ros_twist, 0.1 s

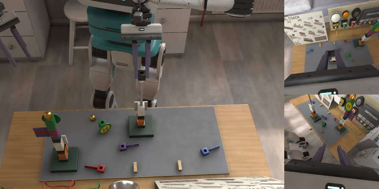R 407 -281 291, 29 50 -82, 86 -50 0, 50. L 417 181 345, 54 16 -83, 28 -96 0, 25. Base. Camera 1122 341 1148, -61 -14 -78, -23 97 1

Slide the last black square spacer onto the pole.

right_twist: {linear: {x: 0.000, y: 0.000, z: 0.000}, angular: {x: 0.00, y: 0.00, z: 0.00}}
right_gripper: {position: 0.050}
left_twist: {linear: {x: 0.005, y: -0.001, z: -0.025}, angular: {x: 0.08, y: 0.02, z: 0.09}}
left_gripper: {position: 0.016}
cmd_vel: {linear: {x: 0.000, y: 0.000}, angular: {z: 0.00}}
